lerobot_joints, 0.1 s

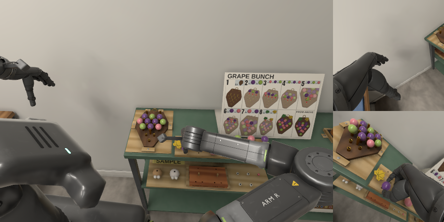R joints 120 61 -121 131 55 -62 77, 436 -218 57, 0 0 -100, 100 6 0, 14, tips 15 27 125, 15 68 126, 7 44 67, -10 41 60, -21 39 54. L joints -11 121 37 106 104 -66 36, 466 332 290, 0 0 -100, -100 0 0, 96, tips 15 12 123, 21 -106 124, 4 -106 125, -13 -107 122, -28 -104 102. Torso joints 239. Base. Camera -26 -205 714, 71 10 -70, 11 -99 -2
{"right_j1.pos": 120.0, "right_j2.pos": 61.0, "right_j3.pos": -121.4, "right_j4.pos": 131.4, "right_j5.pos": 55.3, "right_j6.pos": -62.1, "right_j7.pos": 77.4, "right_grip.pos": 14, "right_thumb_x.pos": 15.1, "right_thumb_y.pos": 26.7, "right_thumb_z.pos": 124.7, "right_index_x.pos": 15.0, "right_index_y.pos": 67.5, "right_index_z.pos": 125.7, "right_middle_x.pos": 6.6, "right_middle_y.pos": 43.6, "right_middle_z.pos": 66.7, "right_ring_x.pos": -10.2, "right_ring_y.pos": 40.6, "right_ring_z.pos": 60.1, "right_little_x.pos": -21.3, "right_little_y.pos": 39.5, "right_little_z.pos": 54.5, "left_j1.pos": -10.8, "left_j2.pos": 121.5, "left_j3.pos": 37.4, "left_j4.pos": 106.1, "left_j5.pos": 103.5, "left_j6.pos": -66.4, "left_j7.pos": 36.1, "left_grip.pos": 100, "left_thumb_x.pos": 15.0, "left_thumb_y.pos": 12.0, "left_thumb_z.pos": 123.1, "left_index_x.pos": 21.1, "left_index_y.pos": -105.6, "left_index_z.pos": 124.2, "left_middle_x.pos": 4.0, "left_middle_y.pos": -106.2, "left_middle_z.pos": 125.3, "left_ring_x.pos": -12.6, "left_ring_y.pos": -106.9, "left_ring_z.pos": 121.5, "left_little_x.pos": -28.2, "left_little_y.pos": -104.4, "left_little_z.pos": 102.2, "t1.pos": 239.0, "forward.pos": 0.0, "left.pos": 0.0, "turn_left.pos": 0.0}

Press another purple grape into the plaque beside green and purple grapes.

{"right_j1.pos": 123.9, "right_j2.pos": 58.0, "right_j3.pos": -120.8, "right_j4.pos": 130.2, "right_j5.pos": 60.5, "right_j6.pos": -63.1, "right_j7.pos": 77.1, "right_grip.pos": 0, "right_thumb_x.pos": 15.3, "right_thumb_y.pos": 32.5, "right_thumb_z.pos": 123.6, "right_index_x.pos": 15.7, "right_index_y.pos": 61.6, "right_index_z.pos": 124.6, "right_middle_x.pos": 6.5, "right_middle_y.pos": 43.6, "right_middle_z.pos": 66.6, "right_ring_x.pos": -10.4, "right_ring_y.pos": 40.9, "right_ring_z.pos": 59.9, "right_little_x.pos": -21.2, "right_little_y.pos": 40.5, "right_little_z.pos": 53.6, "left_j1.pos": -10.8, "left_j2.pos": 121.5, "left_j3.pos": 37.4, "left_j4.pos": 106.1, "left_j5.pos": 103.6, "left_j6.pos": -66.4, "left_j7.pos": 36.1, "left_grip.pos": 100, "left_thumb_x.pos": 15.0, "left_thumb_y.pos": 12.0, "left_thumb_z.pos": 123.1, "left_index_x.pos": 21.1, "left_index_y.pos": -105.6, "left_index_z.pos": 124.2, "left_middle_x.pos": 4.0, "left_middle_y.pos": -106.2, "left_middle_z.pos": 125.3, "left_ring_x.pos": -12.6, "left_ring_y.pos": -106.9, "left_ring_z.pos": 121.5, "left_little_x.pos": -28.2, "left_little_y.pos": -104.3, "left_little_z.pos": 102.2, "t1.pos": 238.8, "forward.pos": 0.1, "left.pos": 0.0, "turn_left.pos": 0.0}
